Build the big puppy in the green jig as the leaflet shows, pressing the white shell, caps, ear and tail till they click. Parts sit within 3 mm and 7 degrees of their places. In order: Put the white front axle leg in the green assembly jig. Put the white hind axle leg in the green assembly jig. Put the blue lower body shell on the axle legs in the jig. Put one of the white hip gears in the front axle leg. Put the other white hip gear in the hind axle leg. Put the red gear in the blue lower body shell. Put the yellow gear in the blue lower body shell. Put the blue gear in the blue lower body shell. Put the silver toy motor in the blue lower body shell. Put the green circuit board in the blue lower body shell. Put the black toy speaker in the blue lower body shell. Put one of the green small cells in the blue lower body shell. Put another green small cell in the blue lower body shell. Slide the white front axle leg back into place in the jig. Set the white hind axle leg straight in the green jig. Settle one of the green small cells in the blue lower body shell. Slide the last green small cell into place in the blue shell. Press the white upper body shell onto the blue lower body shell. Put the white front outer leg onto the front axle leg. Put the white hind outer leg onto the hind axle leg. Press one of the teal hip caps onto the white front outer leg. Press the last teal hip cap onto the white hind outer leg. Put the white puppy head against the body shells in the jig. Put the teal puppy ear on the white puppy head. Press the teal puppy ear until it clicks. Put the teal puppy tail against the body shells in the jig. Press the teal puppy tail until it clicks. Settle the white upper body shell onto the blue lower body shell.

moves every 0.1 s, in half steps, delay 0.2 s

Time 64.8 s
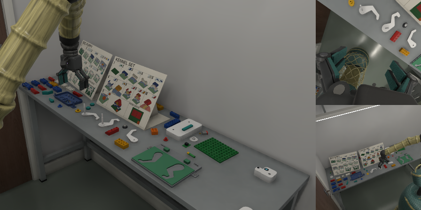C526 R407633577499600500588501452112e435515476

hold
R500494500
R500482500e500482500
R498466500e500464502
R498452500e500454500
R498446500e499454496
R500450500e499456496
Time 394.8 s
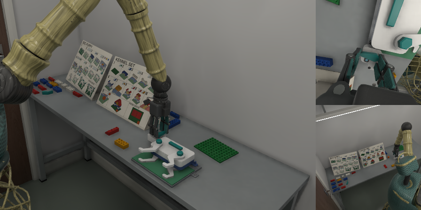C526 R507675551500600500424500435048e460508528

R498498500
hold
hold
hold
hold
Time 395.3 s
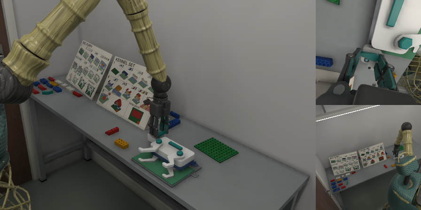C526 R507675551500600500424500435048e460508528

hold
R501500504
R499500506500502500500
R497500505
R494500501
R494500499
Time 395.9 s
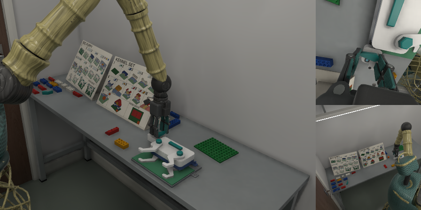C526 R508675552500600500423500436048e460508529

R495500497
R497500497
R501500496
hold
R504500499
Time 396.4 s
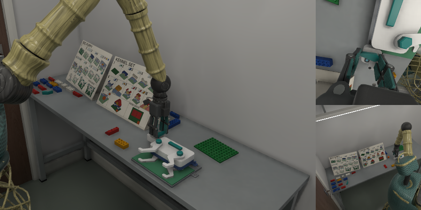C526 R507675551500600500424500436048e460508528

R504500501
R503500503
R501500506
R499500506
R497500505
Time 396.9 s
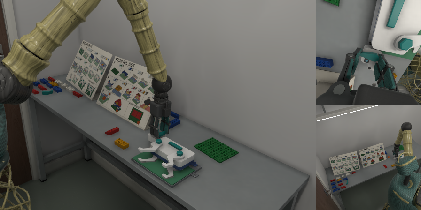C526 R508675551500600500423500436048e460508528

R497500503
R496500501
R498500498
hold
hold
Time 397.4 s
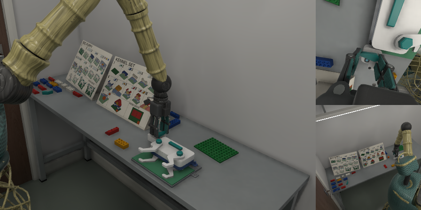C526 R508675552500600500423500436048e460508529

R498502500
R498506500
R498512500
R498512500
hold
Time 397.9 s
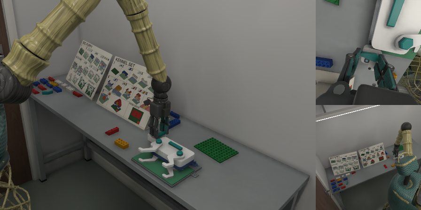C526 R508676551500600500423500436048e460509529

R500498500
hold
hold
hold
R498500500
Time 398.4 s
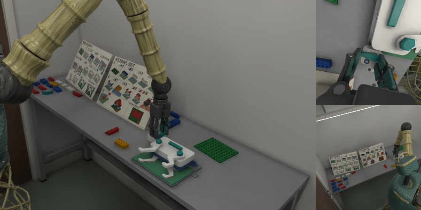C526 R508676551500600500423500436048e461509529

hold
hold
R500500498
R499500496
hold
R500500498500500500511
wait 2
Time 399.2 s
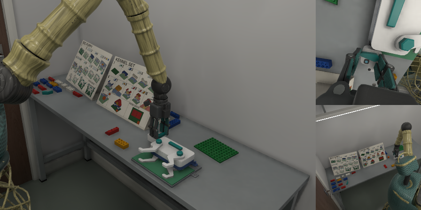C526 R508676551500600500423500436048e461509528

hold
hold
hold
R500474500500498500500
R499450496500492500513
R497450484500472500500
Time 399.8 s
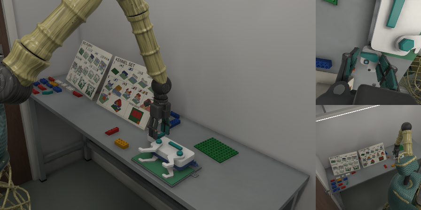C526 R508676551500600500424500436059e460508528

R498466472500452500526
R503482467500442500500
R504492464502436500513
R502496463502434500500
R500498463500434500516e511500448
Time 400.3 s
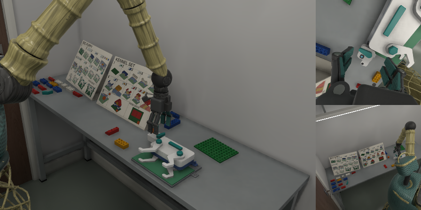C526 R508667546500600500448500415086e458503517

R500500463500436500500e504500472
R501502467500438500500e501498485
R502506471500446500500e501500494
R501510475500456500500e504504501
R498526482500468500500e515514511
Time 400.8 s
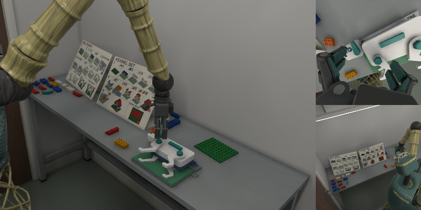C526 R509667535499600501508501400112e461502504

R499540488500480500500e525524513
R501544494500490500500e527528512
R500536498e523524511
R498524500e514516509
R496516501e510512506
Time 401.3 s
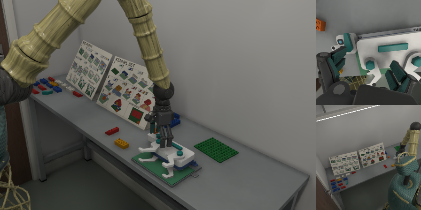C526 R509676531499600501535502406112e467508506

R496512501500500498500e508510506
R498516498
R500522498496500501500
R499528496
R499534496494500499500
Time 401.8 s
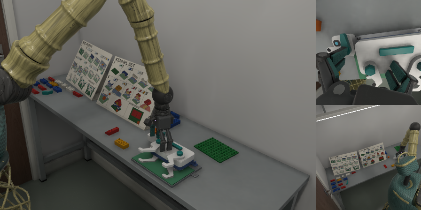C526 R509678531500600502535502406112e468510507

R501538494
hold
R501536494
R499524496497502503500
R499512496499502504500
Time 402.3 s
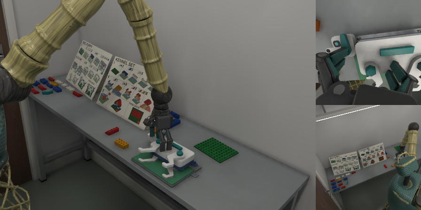C526 R509679531502600500535500406112e468510509

R499500496501500504500
R499488496
R498488498500502502500
hold
hold
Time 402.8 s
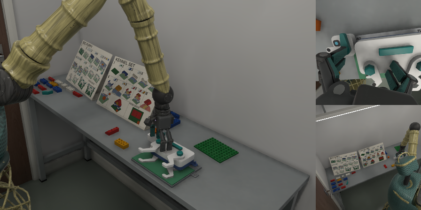C526 R509678531500600501535501406112e467509506

R500498500
hold
hold
hold
R498498502
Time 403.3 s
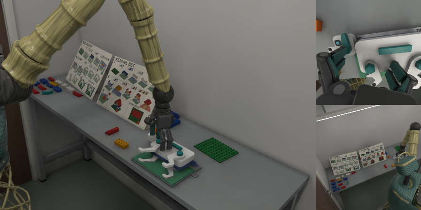C526 R509677531499600502534502406112e467509505

hold
hold
hold
R498472500
R495446503
R486440509e456458504
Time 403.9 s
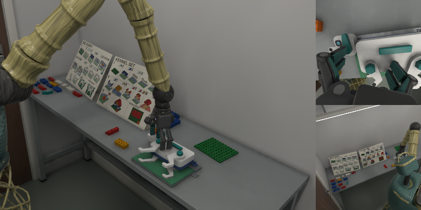C526 R509676531499600502534502406112e467509506

R470454521500500500496e459466517
R450472544e465474535
R434488562498500500495e467482553
R425500570e465486563
R420504573500502500500e463490566
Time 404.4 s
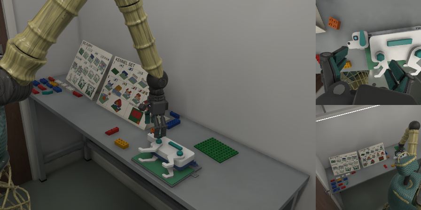C526 R501664538499600502534502406106e456499508

R419502576
R417502576500500500495
R419504576
R421506575502502502500
R420506573502502502500
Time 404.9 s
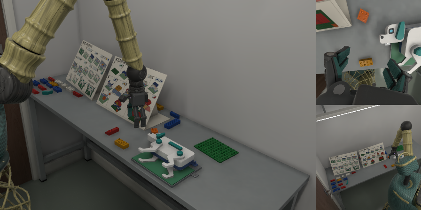C526 R479665559500600500534500406101e445496528

R419504576502500500497
R419504576500500500500
R419504576500502502500
R421504575
R421504575502500502496
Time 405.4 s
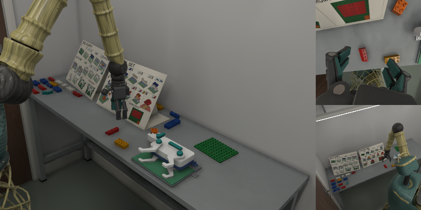C526 R457667580500600500532500405098e430496548

R419506576
R421504577
R421504577500502500500
R421504577500502500496
R421506577
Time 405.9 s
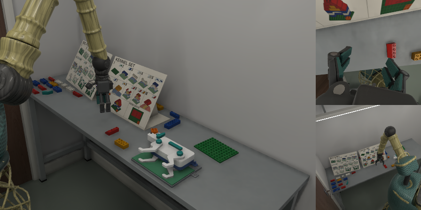C526 R435669601500600500532500405094e413498563

R421504577
R421504577502502502500
R421504577502502502496e445516531
R421504577
R421506577
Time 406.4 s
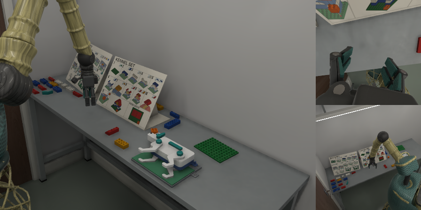C526 R410671623500600500530500405086e389503578

R421504577
R419504578502502500496
R421504579
R421506577
R421506577
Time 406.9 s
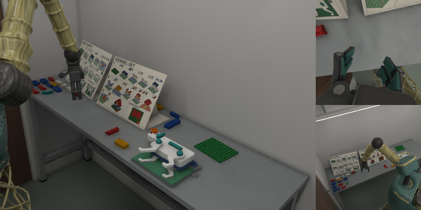C526 R388672644500600500529500404082e369510586

R421506577500502502496e458532524
R419506576e485532526
R421506575e504532526
R421506577e512534528
R419506578502500500496e515538531
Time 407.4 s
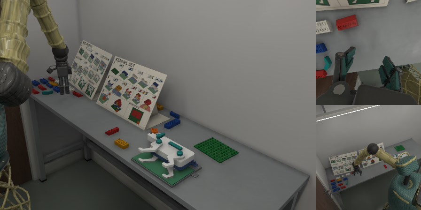C526 R367674663500600499528500404078e359517592

R421506575e511544532
R421506575e505548534
R427506568502502502500e509548533
R437508559e511548530
R456508543e512540524
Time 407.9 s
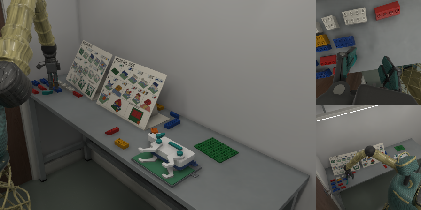C526 R344675685500600500527499404074e361532602

R473508527500500500497e505526515
R486504511500500500497
hold
hold
hold
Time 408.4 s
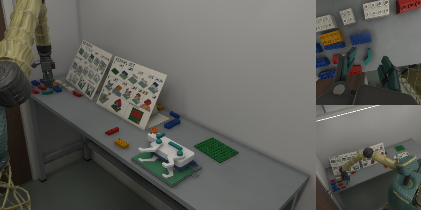C526 R337677692500600499527499404071e362538606

hold
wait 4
R502500498
hold
hold
hold
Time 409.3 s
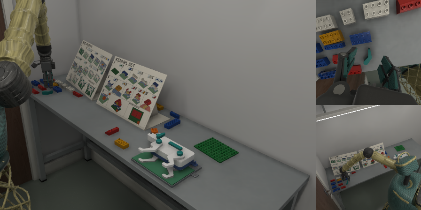C526 R337677692500600500527500404071e362538606

R500510498500496500479
R501518496500494500460
R503522493500494500500
R503522493500494500500
R501528496
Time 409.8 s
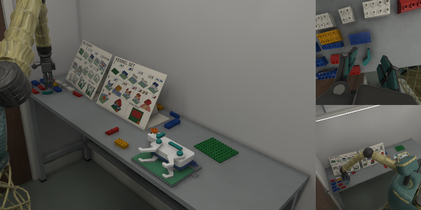C526 R337679691500600500529500404057e362539607

R502534498502496500500
R500532500
R500524498500500500500
R500512498
R500504500
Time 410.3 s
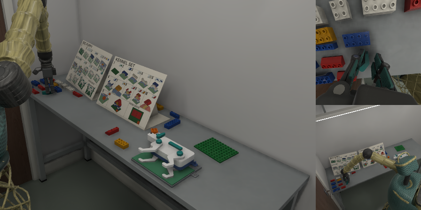C526 R338688690500600500533500406031e362544609

hold
R500498500500500500480
hold
hold
hold
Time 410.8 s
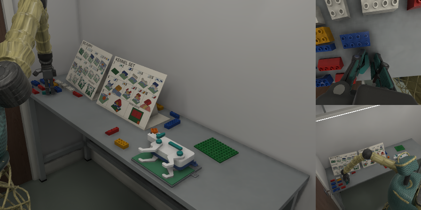C526 R338689690500600500533500406019e362545609

hold
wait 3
R500474500
R503450497
R520442481
R543452464500498500500e541446474
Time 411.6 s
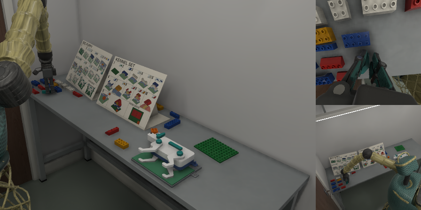C526 R338685690500600500533500406018e362543609

R566470448498496500500e557446473
R580484437498494502500
R585494432
R585496432498496500500
R585498432498496498500
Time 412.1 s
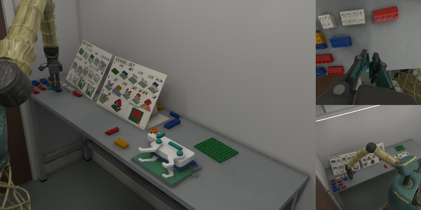C526 R356676676499600501536501407018e376526600

R587498431500496498500e557468471
R585498432500494500500
R585496432498494500500
R587498431498496498500
R585498432500496498500
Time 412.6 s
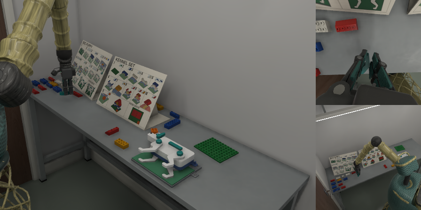C526 R377676659499600501540501408018e389519593

R585498432498496500500
R585496432498496500500e567482462
R585498432500494498500e565482461
R583498432500494498500e559484460
R578498435
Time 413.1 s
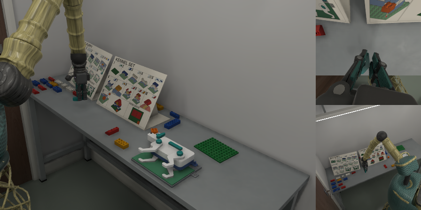C526 R401675640499600501544501410018e406512583

R575498440498496500500
R561498453
R544498466500498498500
R521498483
R505498495
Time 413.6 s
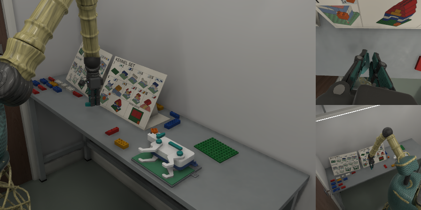C526 R421675625499600500547501412018e422509572

hold
hold
B500500499
B500500491
B500500477
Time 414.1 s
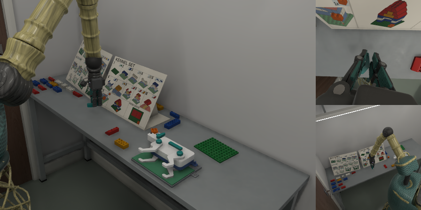C526 R423675623500600500548500412018e423508571

R502500498 B500500462
R503500495500500502500 B500500449
B500500438
R502498498 B500500432
B500500431
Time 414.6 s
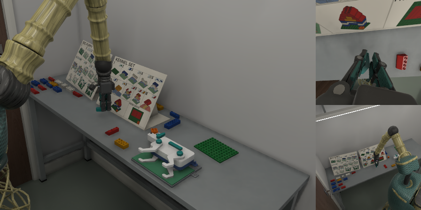C526 R443675604500600500533500406018e436508553

B500500435
B500500442
B500500453
R498500502 B500500468
R497500505 B500500484
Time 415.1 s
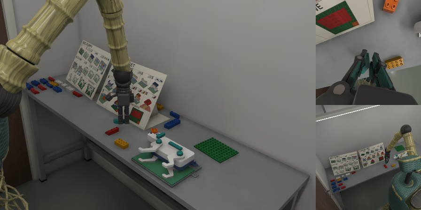C526 R466675574500600501512501401018e447508528

R495500505
hold
hold
hold
R527492482500498500500
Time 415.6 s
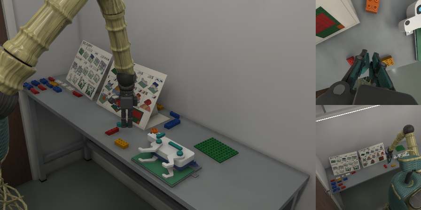C526 R469675568500600500508500400018e448508521

R553482462
R574476447500496500500
R585474440500496500500
R587474440500496500500e543502408
R587474440500494498500e537504410
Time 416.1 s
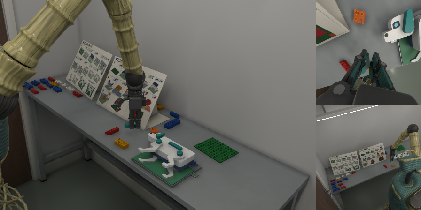C526 R482671560500600500511501401018e454507510

R587474440e530506415
R588474435498496498500
R590478435498494500500
R589484439500494500500
R590490437500496498500e528524432
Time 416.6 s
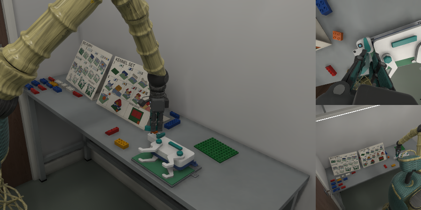C526 R506664542500600500515500401018e464509485

R590496437500496498500e529528438
R589502439500496498500e530534444
R589506439498496498500e529538448
R591508439498494498500
R589508439500494498500
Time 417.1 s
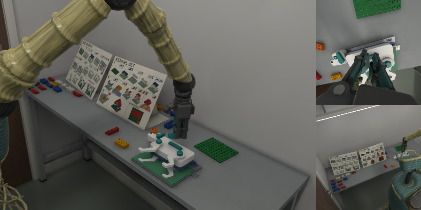C526 R531663524499600501519501402018e473517465

R578512446500496498500
R564518455500496498500e524540470
R544528470
R529540481
R512542491
